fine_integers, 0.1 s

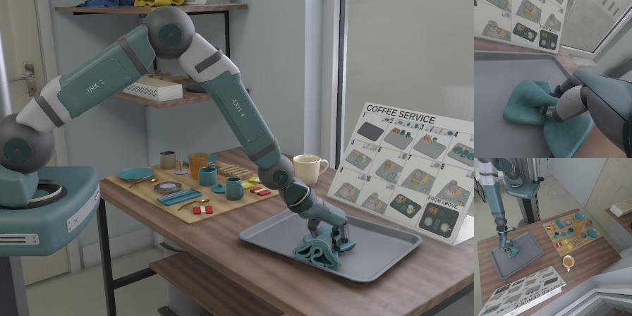R 654 177 29, 2 26 -96, 100 -9 0, 8, tips 21 29 125, 22 52 126, 5 52 123. Base. Camera 508 -963 586, -5 96 -29, 100 4 -2
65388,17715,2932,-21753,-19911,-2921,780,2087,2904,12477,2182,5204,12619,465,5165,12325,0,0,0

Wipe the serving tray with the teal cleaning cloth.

65864,21174,2747,-21194,-20464,-2765,24,1980,6524,10913,1776,2534,11228,461,4613,12019,-27,0,3
